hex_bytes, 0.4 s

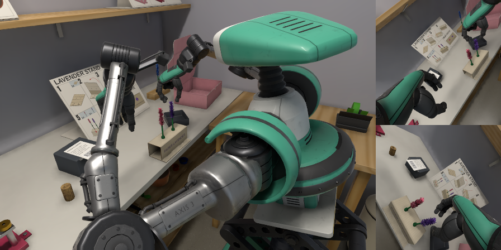R -69 354 843, 3 99 16, -99 1 15, 30, tips 15 25 125, 24 70 126, 6 69 125, -9 40 66, -21 39 59. L -167 305 565, 7 100 3, 59 -1 -80, 35, tips 15 -22 125, 24 -72 125, 6 -72 125, -9 -40 66, -21 -39 59. Base. Camera 556, -1 49 87, 100 2 0

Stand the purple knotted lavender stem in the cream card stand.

7C88026CF800800800A0E800800800800800800800800800800800800800800800800800800800800800A21800800800800800800800800800800800800800800800800800800
